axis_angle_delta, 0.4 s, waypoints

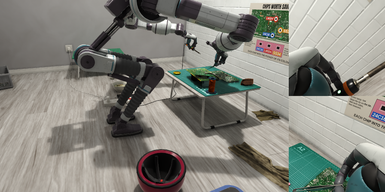R 805 48 363, -4 29 -96, 96 29 4, 0, tips 24 48 133, 29 65 135, 9 55 79. L 844 548 425, 23 30 -92, -97 -2 -25, 17, tips 22 -39 154, 32 -76 153, 5 -76 151. Base. Camera -276 -1387 843, 28 87 -39, 95 -31 -2

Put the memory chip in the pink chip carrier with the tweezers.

right position: -3.2 2.7 0.2; rotation: -0.09 -0.04 -1.00 18.4; gripper: 0.1; thumb: 0.2 1.0 -0.5; index: 0.1 -1.0 -0.6; middle: 0.0 0.0 0.0
left position: 0.0 0.0 0.0; rotation: 0.91 -0.13 0.40 0.6; gripper: 0.2; thumb: 0.0 -1.8 -0.5; index: -0.1 0.8 -0.3; middle: 0.0 0.6 -0.3
base: 0.0 0.0 0.0
